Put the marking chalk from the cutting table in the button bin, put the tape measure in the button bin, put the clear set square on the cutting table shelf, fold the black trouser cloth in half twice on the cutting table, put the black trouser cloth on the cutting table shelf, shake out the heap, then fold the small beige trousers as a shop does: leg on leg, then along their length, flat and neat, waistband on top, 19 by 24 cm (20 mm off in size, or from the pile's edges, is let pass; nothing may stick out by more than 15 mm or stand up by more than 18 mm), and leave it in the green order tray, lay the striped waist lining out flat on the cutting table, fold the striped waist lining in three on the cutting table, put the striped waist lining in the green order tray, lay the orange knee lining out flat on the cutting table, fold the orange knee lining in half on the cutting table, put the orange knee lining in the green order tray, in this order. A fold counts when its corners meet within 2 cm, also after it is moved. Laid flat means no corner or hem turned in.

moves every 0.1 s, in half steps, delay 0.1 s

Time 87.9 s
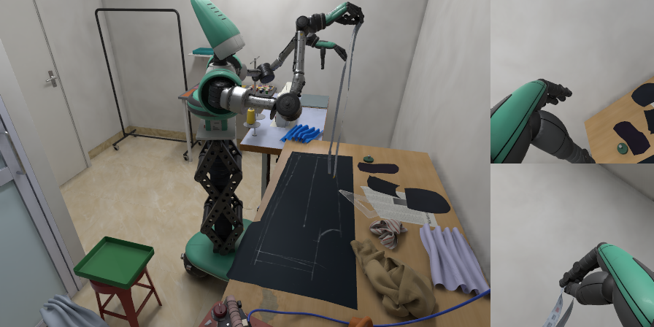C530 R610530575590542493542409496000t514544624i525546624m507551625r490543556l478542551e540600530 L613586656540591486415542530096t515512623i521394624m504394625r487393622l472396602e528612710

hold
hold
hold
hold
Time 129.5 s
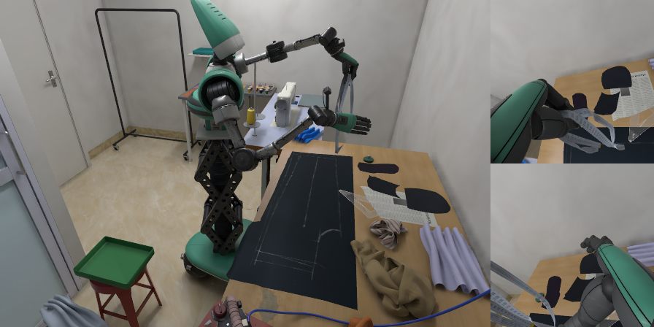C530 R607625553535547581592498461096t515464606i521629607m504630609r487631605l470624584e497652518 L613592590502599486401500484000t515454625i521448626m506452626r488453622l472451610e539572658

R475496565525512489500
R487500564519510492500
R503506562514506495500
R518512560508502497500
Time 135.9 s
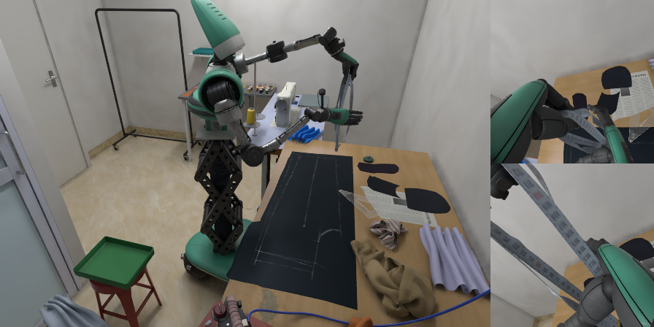C530 R619633601547526584587500451096t515469612i521622613m504623615r487621613l472617593e504660544 L614593590502599486401500484000t515454625i521448626m506452626r488453622l472451609e539572658

Ri500495504m500495504r500495503l500495504
Ri500493504m500495503r500495503l500495504
Rt500503502i500493504m500494504r500494503l500495504
Rt500504503i500494504m500494504r500495503l500496503
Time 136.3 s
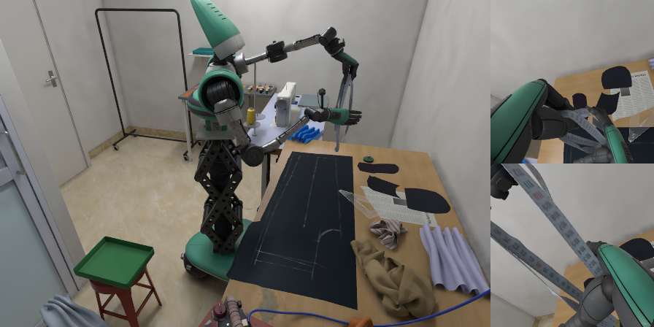C530 R619633601547526584587500451096t515474615i521616618m504617620r487615617l472610598e504660544 L613592590502599486401500484000t515454625i521448626m506452626r488453622l472451610e539572658

Rt500505503i500495503m500495503r500496503l500494504
Rt500505503i500494503m500494503r500496502l500494504
Rt500505503i500493503m500494502r500495502
Rt500504502m500494501r500495501l500497502
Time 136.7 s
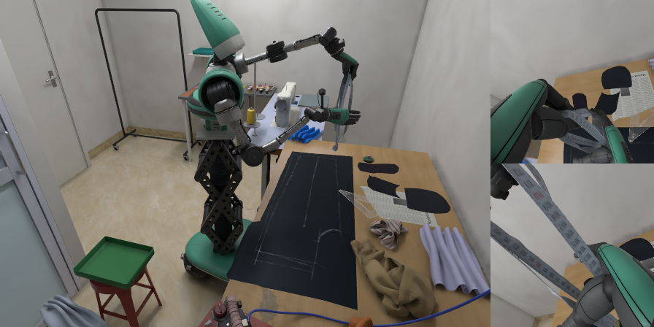C530 R619633601547526584587500451096t515479618i521609622m504610624r488610620l472604603e504660545 L613592590502599486401500484000t515454625i521448626m506452626r488453622l472451610e539572658

Rt500506503m500495500l500497502
Rt500506503i500498501m500495500r500494500l500497502
Ri500497501m500494501r500494500l500496502
Rt500504502i500493501m500494501r500494500
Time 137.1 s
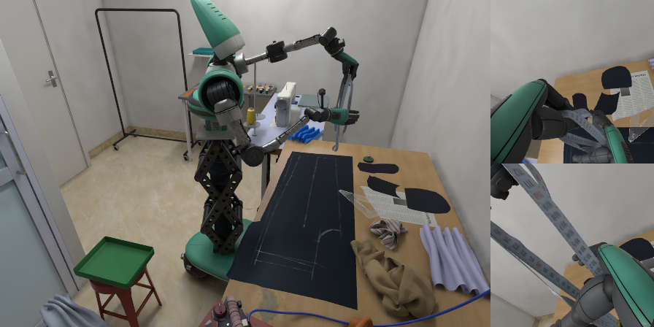C530 R619633601547526584587500451096t515485622i521604625m504603625r488604621l472599605e504660545 L613592590502599486401500484000t515454625i521448626m506452626r488453622l472451609e539572658

Rt500504501m500494500r500494500l500496502
Rt500504502i500496500m500495500r500494500l500496502
Ri500497500m500495500r500494500l501496502
Rt500507501i500496500m500495500r500494500l501496502
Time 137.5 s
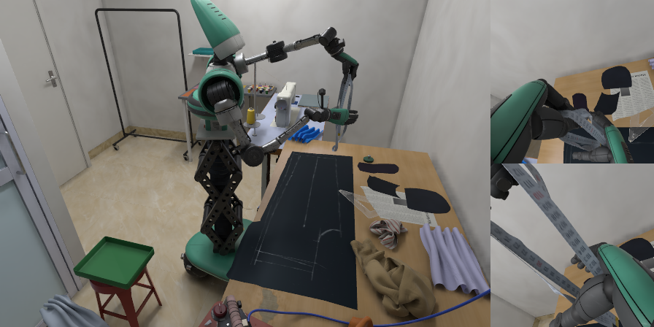C530 R619633601547526584587500451091t515490624i521597626m504596625r488596621l472594607e504660545 L613592590502599486401500484000t515454625i521448626m506452626r488453622l472451610e539572658

Rt500506501m500495500r500494500l501495501
Ri500497500m500495500r500494500l500495501
Rt500502499i500497499m500495500r500494500l500494500
Rt500503500i500497500m500495500r500494500l500495500
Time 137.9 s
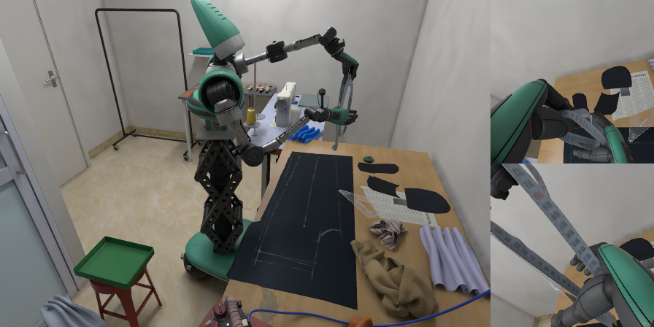C530 R619633601547526584587500451080t515496625i521593626m504590625r488588621l473588609e504660545 L613592590502599486401500484000t515454625i521448626m506452626r488453622l472451610e539572658

Rt500503500i500496500m500495500r500495500l500495500
Rt500504500i500494500m500495500r500495500l500495500
Rt500504500i500496500m500495500r500495500l500495500
Ri500496500m500495500r500495500l500495500
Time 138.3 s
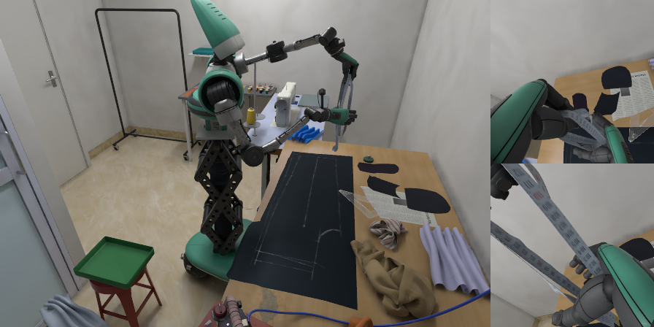C530 R619633601547526584587500451071t515500625i521588626m504584625r488582621l473581609e504660545 L613592590502599486401500484000t515454625i521448626m506452626r488453622l472451610e539572658

Rt500504500i500495500m500495500r500495500l500495500
Rt500504500m500495500r500495500l500495500
Rt500504500i500495500m500495500r500496500l500495500
Rt500504500i500495500m500495500r500496500l500495500
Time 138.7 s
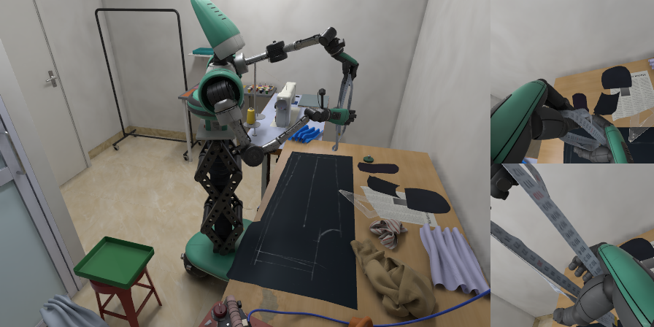C530 R619633601547526584587500451060t515505625i521582625m504577625r488575621l473575609e504660545 L613592590502599486401500484000t515454625i521448626m506452626r488453622l472451610e539572658

Rt500504500i500495500m500495500r500496500l500495500
Rt500505500i500495500m500495500r500496500l500495500
Rt500505500i500495500m500495500r500496500l500495500
Rt500506500i500495500m500495500r500496500l500495500
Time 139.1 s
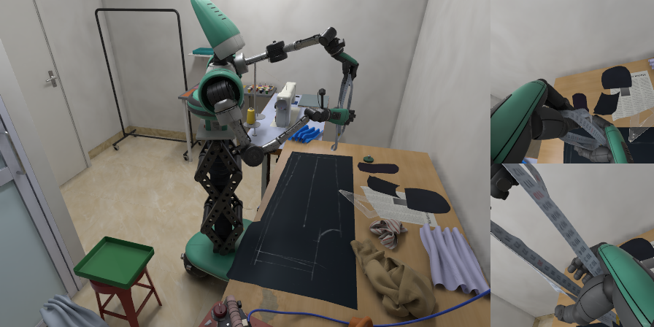C530 R619633601547526584587500451049t515509625i521576625m504571625r488570621l473569609e504660545 L613592590502599486401500484000t515454625i521448626m506452626r488453622l472451609e539572658

Rt500506500i500495500m500495500r500496500l500495500
Rt500507500i500495500m500495500r500496500l500495500
Rt500507500i500495500m500495500r500496500l500495500
Rt500507500i500495500m500495500r500496500l500495500
